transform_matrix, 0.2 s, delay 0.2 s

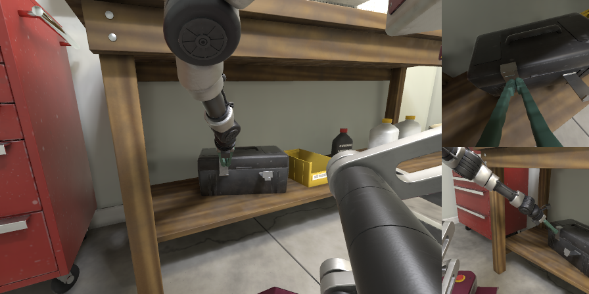R 526 -579 167, 29 -69 -67, -92 -40 1, 0. Camera 217 149 418, 40 -89 -23, -91 -40 -4
matrix: 0.268 -0.918 0.292 0.526 -0.611 -0.396 -0.685 -0.579 0.745 0.006 -0.667 0.167; gripper: 0.000

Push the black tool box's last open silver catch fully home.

matrix: 0.296 -0.925 0.238 0.439 -0.659 -0.378 -0.650 -0.539 0.691 0.036 -0.722 0.151
